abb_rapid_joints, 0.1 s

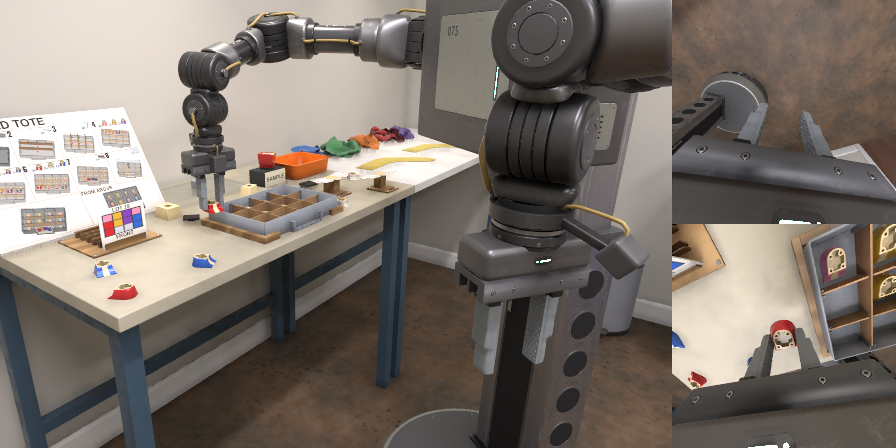R joints 94 41 -111 90 -72 3 21, 550 -349 92, 1 0 -100, -89 -46 -1, 31. L joints 113 73 -119 133 -80 0 58, 350 434 152, 0 0 -100, 100 -1 0, 46. Torso joints 753. Base. Camera 646 765 425, -32 -89 -33, -94 33 1
T_ROB_R: MoveAbsJ [94.2,41.5,-110.9,90.2,-71.6,2.7,21.0], vmax, fine, tool0;
T_ROB_R: g_MoveTo 31.4;
T_ROB_L: MoveAbsJ [112.9,72.5,-119.5,132.8,-80.0,-0.1,57.9], vmax, fine, tool0;
T_ROB_L: g_MoveTo 45.9;
Set_torso [752.7];
Set_base [0.0,0.0,0.0];

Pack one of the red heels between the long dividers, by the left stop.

T_ROB_R: MoveAbsJ [95.6,50.1,-111.0,101.2,-73.0,0.2,18.8], vmax, fine, tool0;
T_ROB_R: g_MoveTo 25.5;
T_ROB_L: MoveAbsJ [113.0,72.5,-119.5,132.9,-80.0,-0.1,57.9], vmax, fine, tool0;
Set_base [-0.1,0.0,0.0];
